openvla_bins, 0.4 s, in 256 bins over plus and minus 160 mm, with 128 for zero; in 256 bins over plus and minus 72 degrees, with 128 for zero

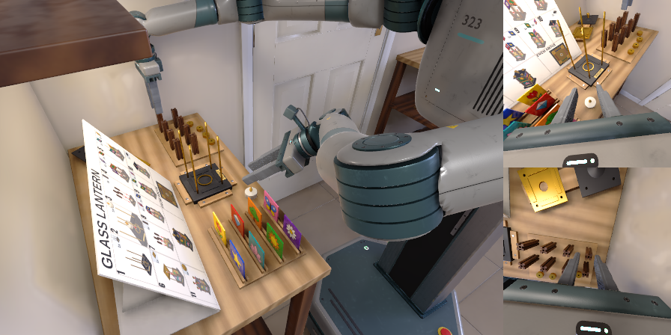R -324 -206 1023, 0 75 66, -51 -57 65, 36. L -1 14 802, -72 38 58, 25 -64 73, 46. Base. Camera 630, -1 -75 -66

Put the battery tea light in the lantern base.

128 128 128 128 128 128 71 128 135 134 129 128 128 91 128 128 128
